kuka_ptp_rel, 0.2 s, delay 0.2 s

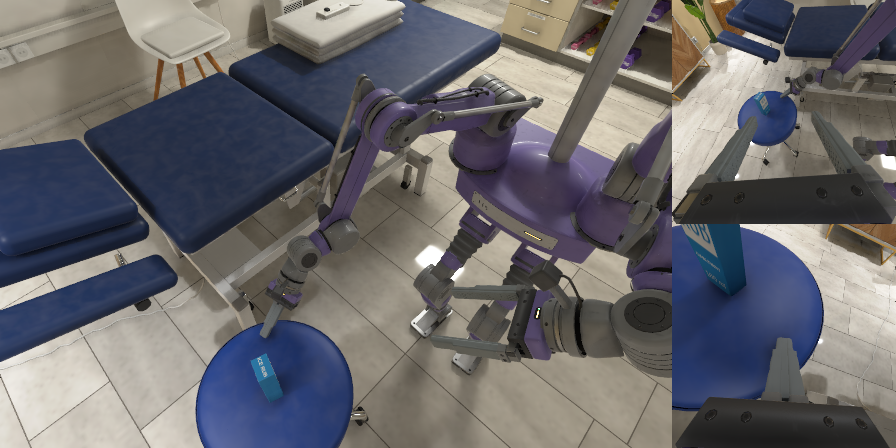R joints 13 65 151 22 40 140, 614 -285 539, 68 7 -73, 24 -96 14, 0. L joints 11 10 106 56 79 84, 476 83 963, 23 -76 -60, -96 -28 -2, 80. Torso joints 229. Camera 780 157 1502, -44 -46 -77, -71 70 -1

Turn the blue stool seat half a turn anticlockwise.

R: PTP_REL {A1 0.01, A2 2.33, A3 -4.68, A4 0.45, A5 -0.51, A6 -0.57}
